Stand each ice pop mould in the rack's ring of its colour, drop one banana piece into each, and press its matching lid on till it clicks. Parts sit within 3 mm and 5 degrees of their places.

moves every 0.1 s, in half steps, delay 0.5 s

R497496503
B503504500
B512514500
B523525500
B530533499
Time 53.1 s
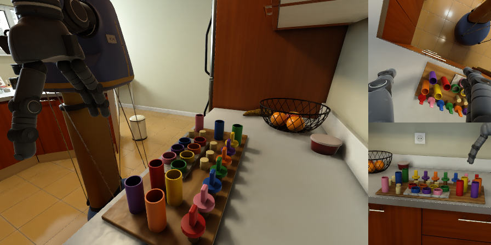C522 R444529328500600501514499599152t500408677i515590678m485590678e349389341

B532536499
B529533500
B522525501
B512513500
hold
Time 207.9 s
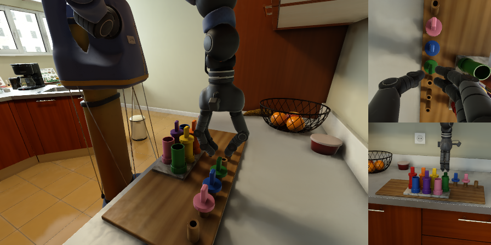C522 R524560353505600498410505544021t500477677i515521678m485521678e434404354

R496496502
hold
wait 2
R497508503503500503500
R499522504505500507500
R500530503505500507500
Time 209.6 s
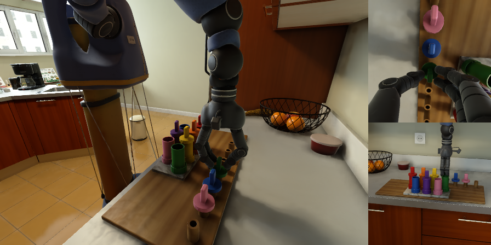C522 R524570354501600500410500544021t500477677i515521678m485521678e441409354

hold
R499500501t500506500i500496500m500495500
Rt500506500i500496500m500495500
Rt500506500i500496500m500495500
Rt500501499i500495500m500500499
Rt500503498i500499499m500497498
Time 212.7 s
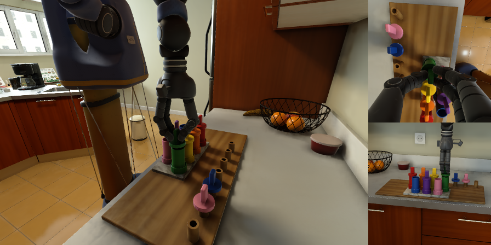C522 R494553364500600500410500544007t500486677i515516678m485515678e407402349

R497508503
R499508501
R499508501
R499508504
R497510503
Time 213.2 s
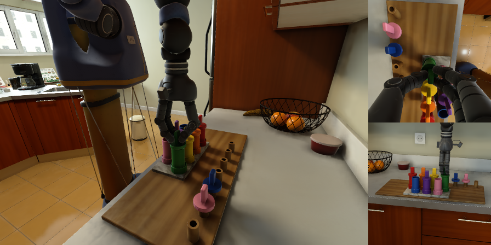C522 R494555365499600501411499546007t500486677i515516678m485515678e408404349

R497512503
R497514503
hold
R494512503
hold
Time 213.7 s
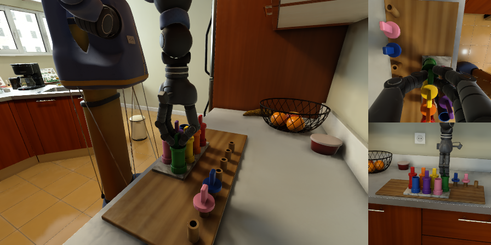C522 R495557365499600501411499546006t500487676i515516677m485515678e409405348

hold
R494504503t500503499i500498499m500497499
R494496503t500501500i500499500m500499500
R496494504t500499500i500501500m500501500
R496492504t500498500i500502500m500502500
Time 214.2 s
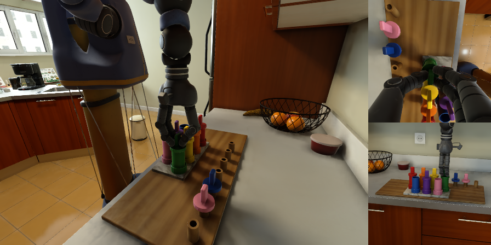C522 R495558365500600501411499546006t500487676i515516677m485515678e410405348

R496474504t500496500i500504500m500504500
R499452501t500494500i500505500m500505500
R505436488499500499500t500494500i500503500
R513438468497498497500i500500501m500502500
R523470440497498497500i500499500
R532506418498500496500i500499500
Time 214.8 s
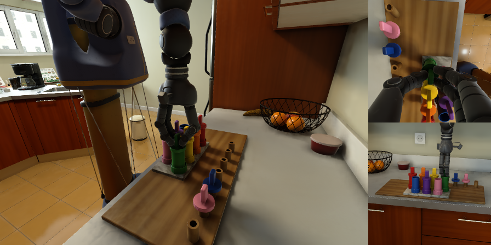C522 R494556365499600501411499546012t500484676i515519678m485518678e408404348

R536526408498500496500
R535530410496498496500
R531526417496498496500
R527522427497500494500
R522522441497500494500
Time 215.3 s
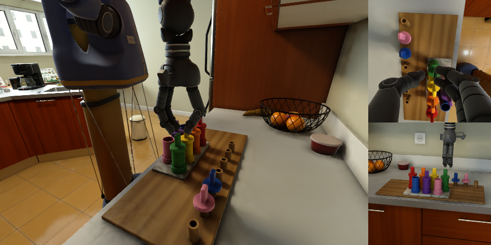C522 R499545355501600499411502545021t500478676i515521678m485521678e406400350

R517524453496500496500
R512524470496498496500
R505524486
R500514497
R499502501
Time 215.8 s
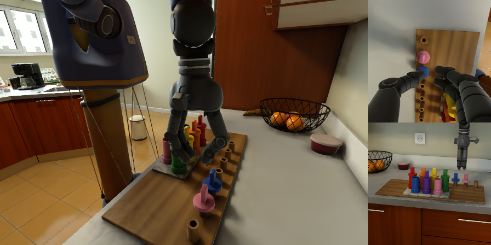C522 R509554330505600498410505544021t500478676i515521678m485521678e413407348

hold
hold
R499508504503502506500
R500520506506502511500
R503528506
